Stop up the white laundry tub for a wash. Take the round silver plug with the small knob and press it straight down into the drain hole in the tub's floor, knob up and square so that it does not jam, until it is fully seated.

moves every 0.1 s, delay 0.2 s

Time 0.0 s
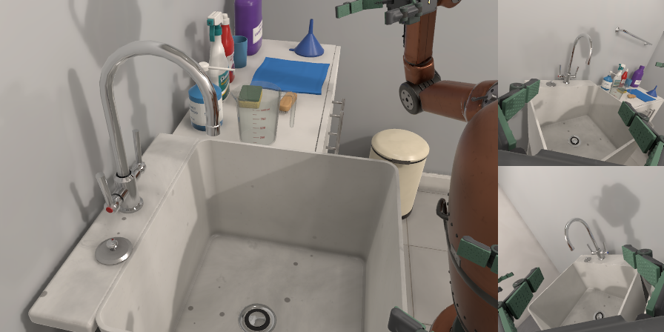C537 R557578484415507448450519584138e626655545 L549600329432507573573502568138e593682272

hold
R498501495
R495503488500502499493
R489506475501504498500
R483510462502506496484
R476514451503508495500
R470518444503510493488e496431518
R470518447503511493500
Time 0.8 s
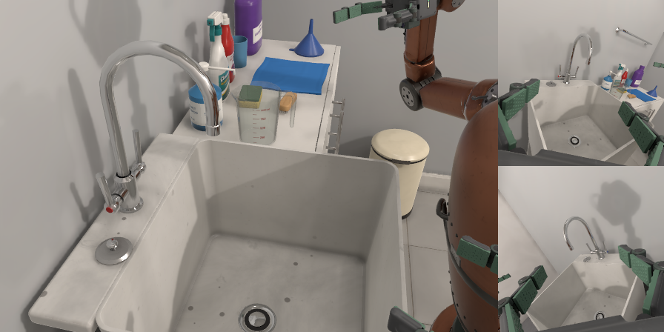C537 R554580476413510452454520587121e626648548 L549600329432507573573502568138e593682272

R474517455503510494500
R478514465502508496500
R480513471502507496500e499424501
R481512474501506496491e490434496
R480511475501507496500e467448490
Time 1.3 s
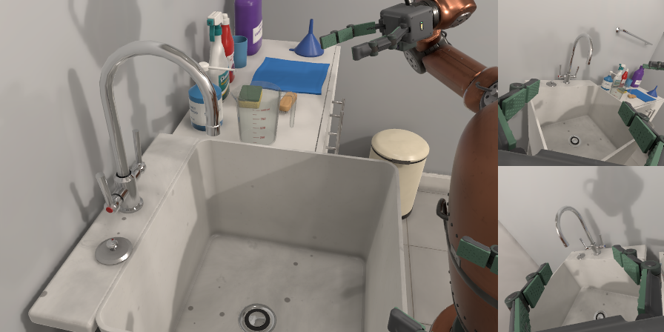C537 R543587458409519464467519593113e624617552 L549600329432507573573502568138e593682272

R480511476501507496500e441472483
R479511475502507495500e422486476
R478512472502507495492e416489467
R472515464503509494500
R464520457504512493488
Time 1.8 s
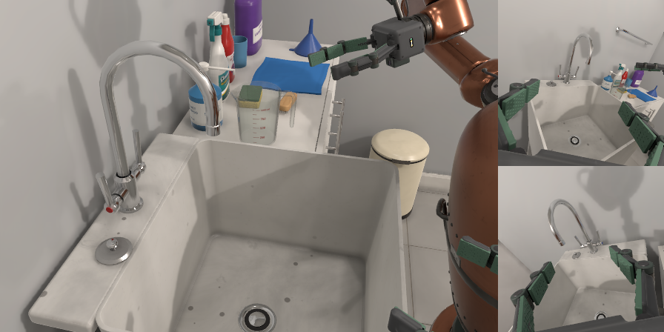C537 R534592447407526474478519596100e604604546 L549600329432507573573502568138e593682273

R457524451505514491500
R454526448505515491488e412478418
R453527448505515491500e431471420
R451529450504515491487e449464424
R450530452504514491500e462462428
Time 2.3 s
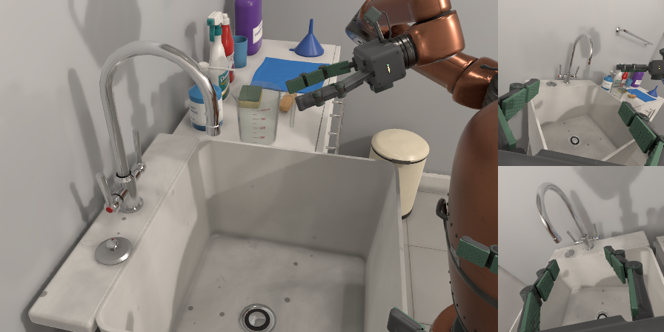C537 R519600431407536489495516599081e568596519 L549600329432507573573502568138e593682272

R448530455504514491488e469467429
R447531457504513492500e474474430
R445531459504513492494e477481430
R444532460503512492500
R444532461503512493500
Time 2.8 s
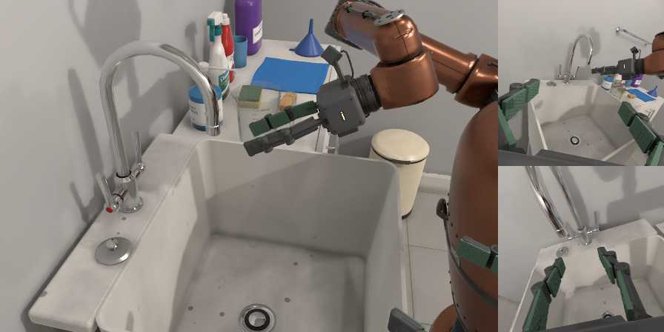C537 R497613411413548512518509598062e555584490 L549600329432507573573502568138e593682272

R443534463502511493500
R442534465502510494500
R441535468502509494500
R440536470501508495500
R442536474501505496500
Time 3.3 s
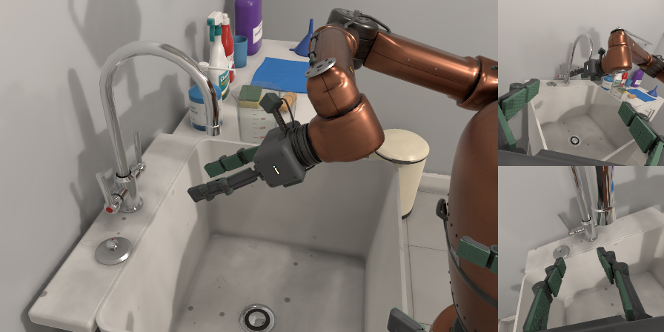C537 R477624397420554526533503594062e548588463 L549600329432507573573502568138e593682272

R446534478500503498500
R453530483
R460525487
R469519491
R477514495
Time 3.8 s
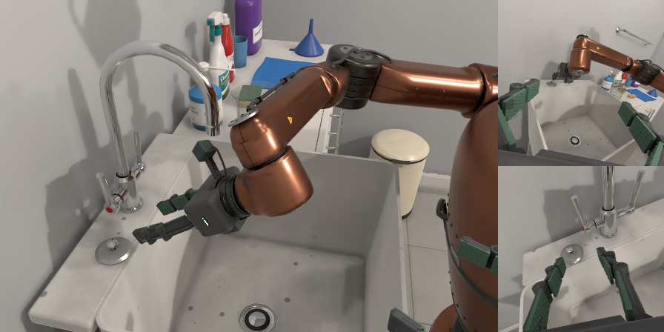C537 R456637388425557533540499592062e547597442 L549600329432507573573502568138e593682272

R486509498
hold
hold
R499501500
hold
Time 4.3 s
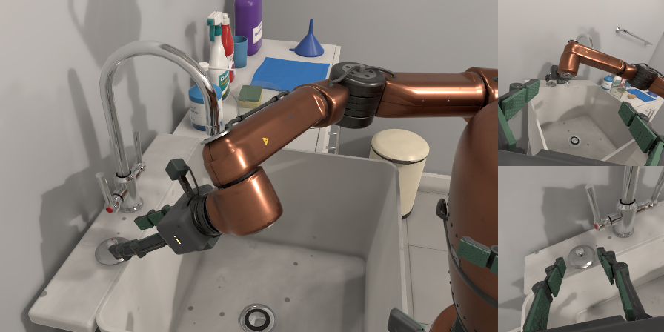C537 R449641386425557532539500592062e548600437 L549600329432507573573502568138e592682272

hold
R495502502500500500494
R490505504500500500481
R484509507
R481511508500500500485
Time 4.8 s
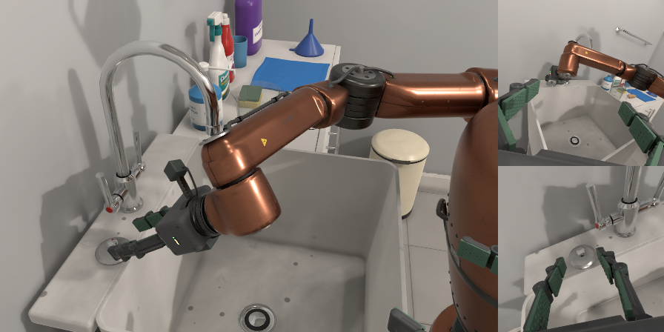C537 R448642386424557532539500592055e548601436 L549600329432507573573502568138e592682272

R481512508
R483511507
R487509506
R490506505
hold
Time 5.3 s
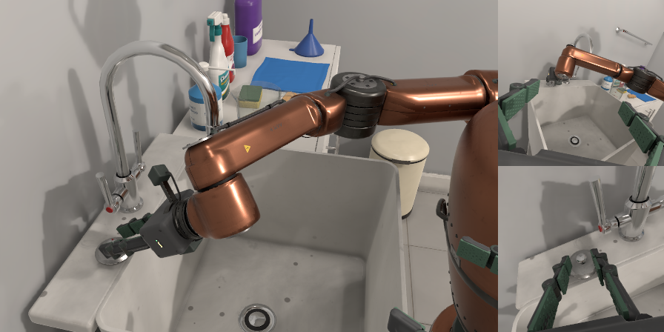C537 R440647389425557532539500592040e548604433 L549600329432507573573502568138e592682272

R497502501
hold
R500500500500499500460
hold
hold
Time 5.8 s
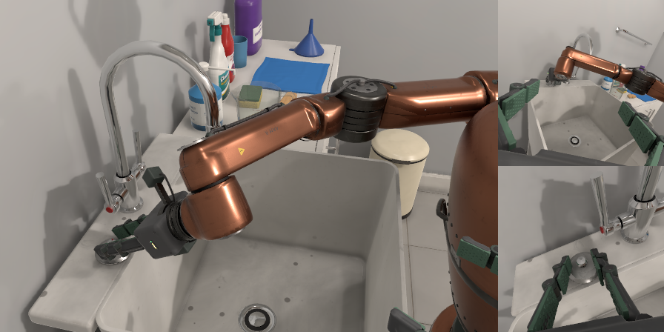C537 R439648389424557532539500592039e548605432 L549600329432507573573502568138e592682272

hold
hold
hold
hold
hold
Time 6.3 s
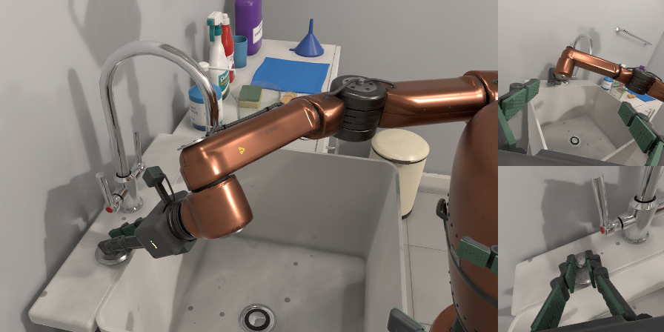C537 R439648390424557532538500592019e548604433 L549600329432507573573502568138e592682272

hold
hold
R502494501
R505487501
R513479502
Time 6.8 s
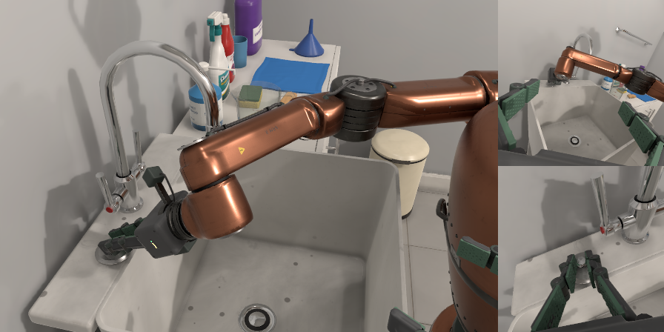C537 R439648389424557532538500592019e548604433 L549600329432507573573502568138e592682272

R523475502
R537476503
R548480504
R553487504500501499500
R552492505
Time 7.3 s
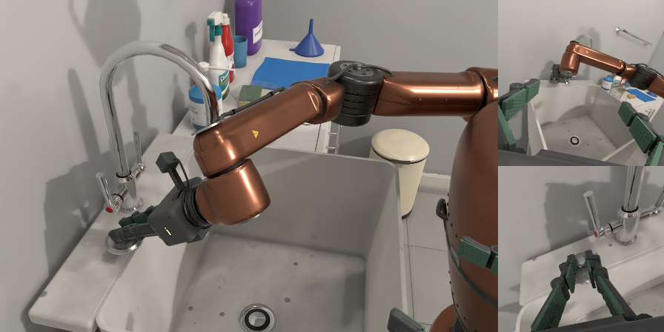C537 R449639390424557531538500593019e547599443 L549600329432507573573502568138e592682272

R542497504
R531499503
R519500502
hold
hold
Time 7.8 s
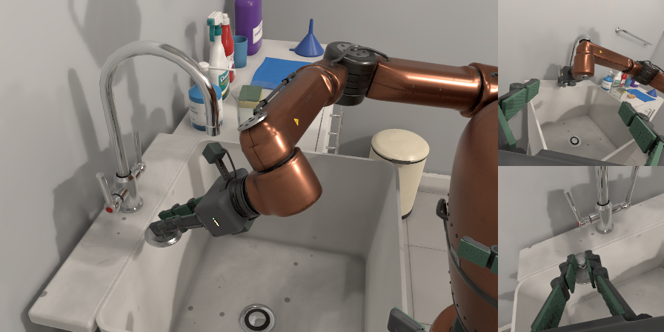C537 R464638391424557531538500592019e546595452 L549600329432507573573502568138e592682272

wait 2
R501500500
R502506500500501500500
R506520499500503500500
R513541499500506500500e499513490
R522565499500509500500e499519483
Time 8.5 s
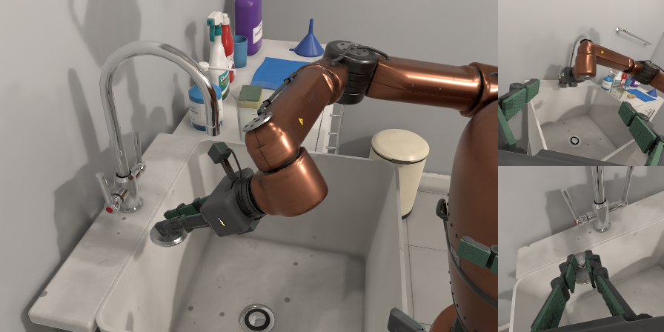C537 R465638391425558532539500592019e546596451 L549600329432507573573502568138e593682272

R532586502500513501500e500524476
R543604506500517500500e501532468
R552615513500520500500e503539464
R560617520500523499500e505543463
R564611527500524499500e507543466
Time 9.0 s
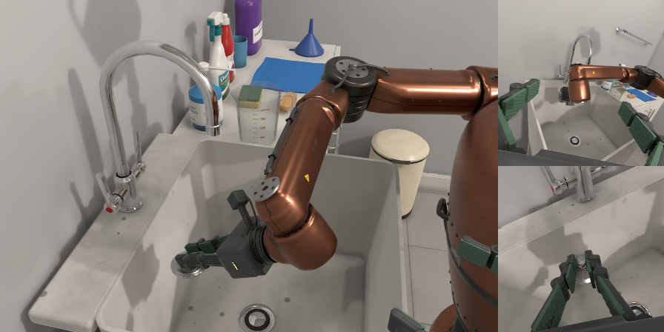C537 R476668392430557543553500585019e546606442 L549600329432507573573502568138e593682272

R564598531500523499500e508540471
R557580531500521500500e508534479
R546559526500516500500e506526486
R531538518499511500500e504517492
R517520510499506499500
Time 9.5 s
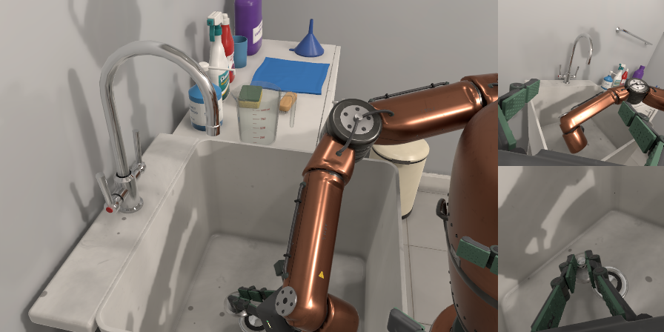C537 R499708402446557562575500566019e549621431 L549600329432507573573502568138e593682272

hold
hold
hold
hold
R500500500
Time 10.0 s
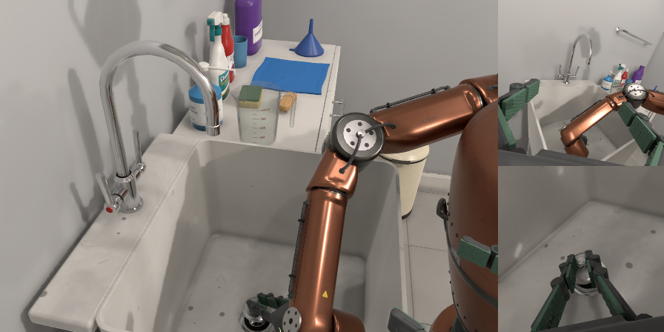C537 R505715406451558565580500561019e549623430 L549600329432507573573502568138e593682273

R501505501
R501511501
R501518501
R501522501
R500521501
R500516500
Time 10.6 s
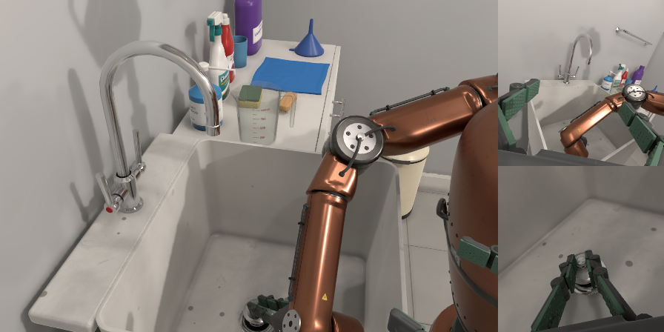C537 R505719406451558565580500560019e550627429 L549600329432507573573502568138e593682273

R500510500
R501505500500500500500
hold
hold
hold
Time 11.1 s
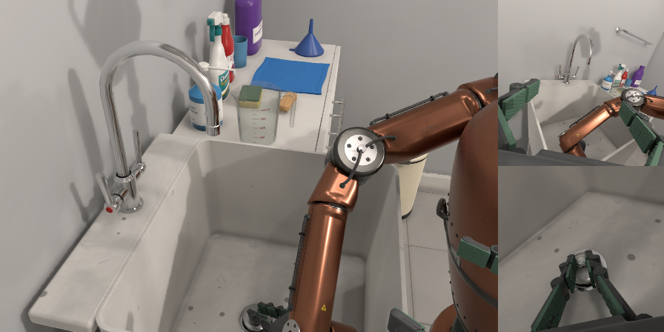C537 R505724406451558565580500561019e551630428 L549600329432507573573502568138e593682273

R500501500
R500504500
R500506500
R500508500
R500509500
R500511500
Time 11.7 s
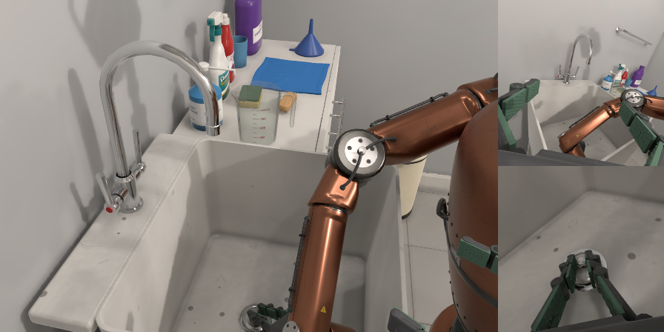C537 R505725406451557566580500560019e551631428 L549600329432507573573502568138e593682273

hold
R500510500
R500509501
hold
R500508501
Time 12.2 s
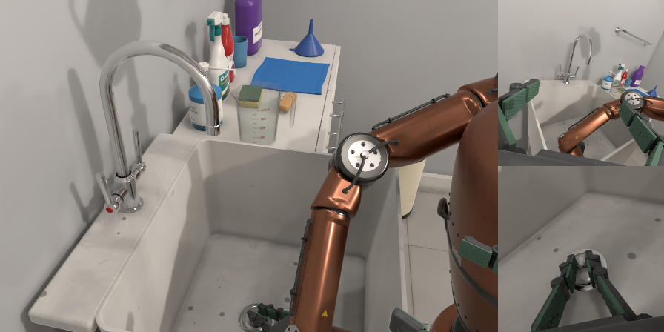C537 R505725406450556567580500560019e552632427 L549600329432507573573502568138e593682273

hold
hold
R500502500499500499500
R500503501498500499525
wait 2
R500500500499500499500
hold
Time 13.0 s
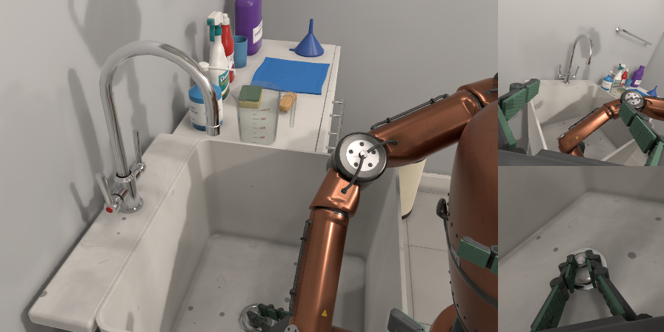C537 R505726406451557566580500560030e552632427 L549600329432507573573502568138e592682272

hold
R501499501
R501494501
R500486501
R500475502
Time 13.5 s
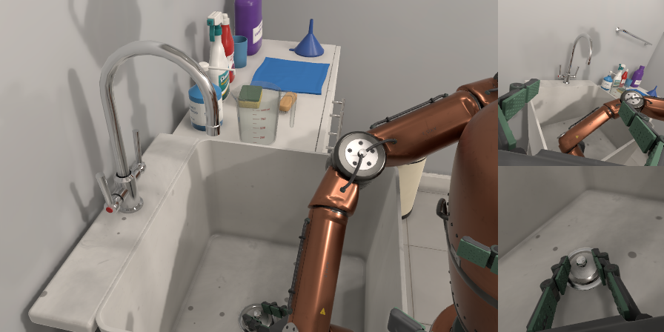C537 R505726406451557566580500560044e551632428 L549600329432507573573502568138e593682273

R500465503500500500510
R501454506
R501445510500500500524
R502439515
R503435519500500500529
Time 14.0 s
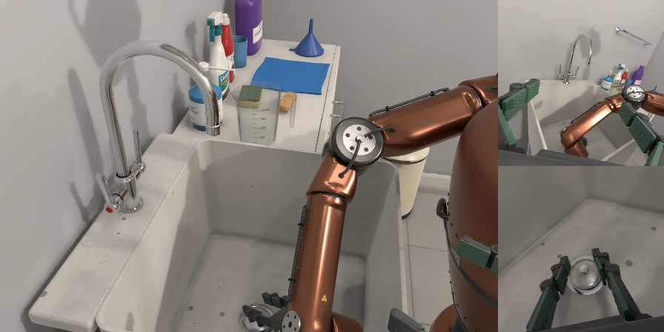C537 R505714407451557565580500560051e548621432 L549600329432507573573502568138e593682273

R503434522
R504434525501500500527e501436524
R504435527501498500500e505433526
R505436529501496500526
R505436529500492500500
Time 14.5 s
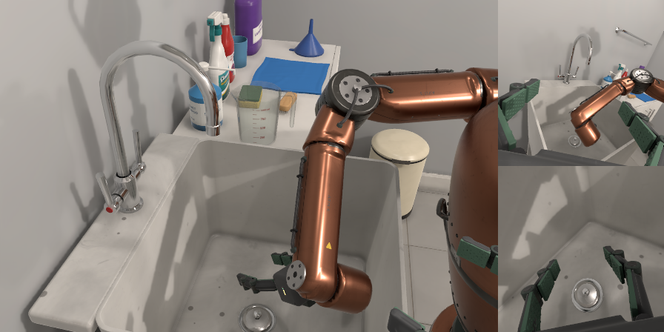C537 R506687416450558564579500562099e547598443 L549600329432507573573502568138e593682273

R505437529500488500527
R504436528500485500500
R504437526500484500516
R503440522500485500500
R502444517500486500500e528456541
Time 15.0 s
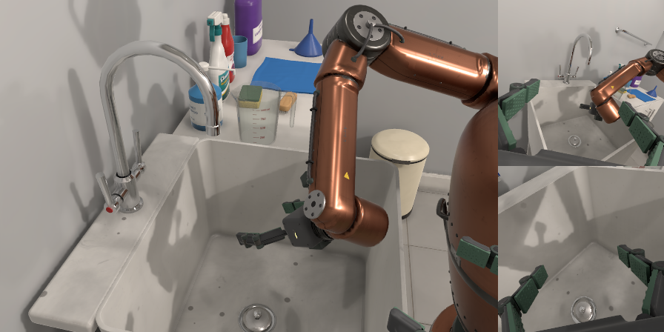C537 R508664426441558556569501572135e553574462 L549600329432507573573502568138e593682273

R502452512500489501500
R501459508501492501500
R501469505501495500500
R500478503501497500500
R500486501
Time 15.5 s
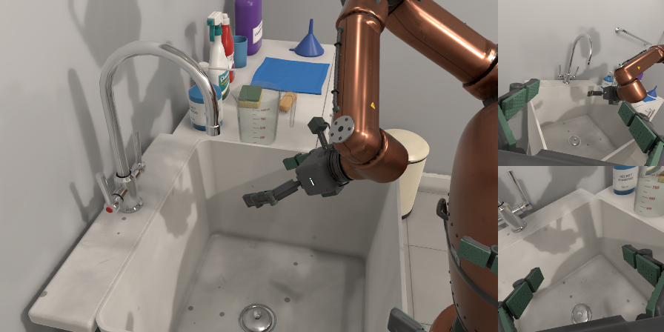C537 R508644431432557545556501583138e562560475 L549600329432507573573502568138e592682273

hold
hold
hold
hold
hold
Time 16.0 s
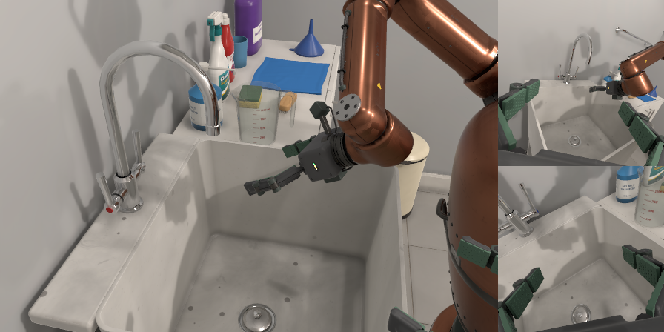C537 R508640432431557545555500584138e564558477 L549600329432507573573502568138e593682273

hold
hold
hold
hold
hold
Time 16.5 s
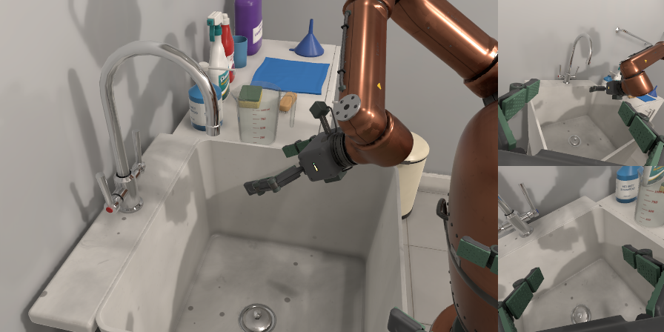C537 R508640432431557545555500584138e564558477 L549600329432507573573502568138e593682272

hold
hold
hold
hold
hold
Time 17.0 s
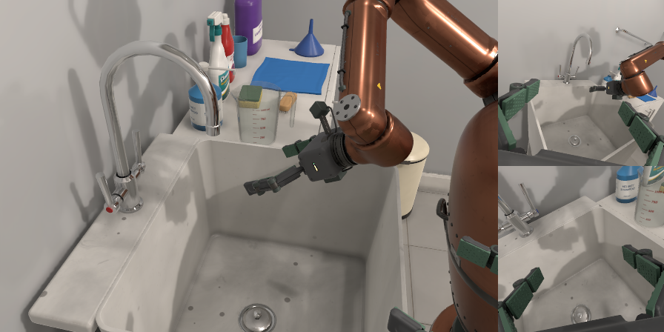C537 R508640432431557545555500584138e564558477 L549600329432507573573502568138e593682272

done
